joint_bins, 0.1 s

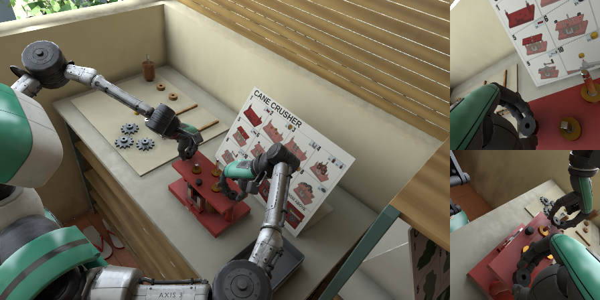R joints 111 55 -95 83 130 -81 -71, 532 -219 144, -1 0 -100, -12 99 0, 22, tips 15 28 124, 24 64 125, 6 66 125, -10 43 56, -22 41 51. L joints 126 17 -108 97 74 -78 94, 555 -13 142, -1 1 -100, -98 -21 1, 22, tips 15 -28 124, 24 -65 125, 6 -64 125, -10 -43 56, -22 -42 51. Torso joints 179. Base. Camera 47 -529 846, 59 43 -68, 66 -75 9

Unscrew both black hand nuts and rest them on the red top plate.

129 128 129 128 128 126 129 20 128 128 128 128 128 128 128 128 128 128 128 128 128 128 128 129 128 129 128 130 127 127 18 128 128 128 128 128 128 128 128 128 128 128 128 128 128 128 128 128 128 128
